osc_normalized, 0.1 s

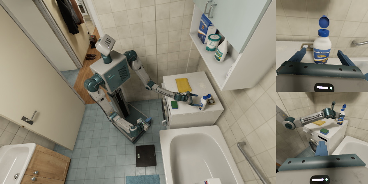R 550 -58 213, 2 94 -35, 100 -2 0, 0. L 771 418 152, 74 60 -31, 63 -78 0, 110. Camera 959 -436 1305, -51 38 -77, 72 67 -14

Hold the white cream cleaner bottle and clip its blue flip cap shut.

[0.000, 0.000, 0.000, 0.000, 0.000, 0.000, 0.99, 0.071, 0.057, -0.053, 0.000, 0.000, 0.000, -0.99]
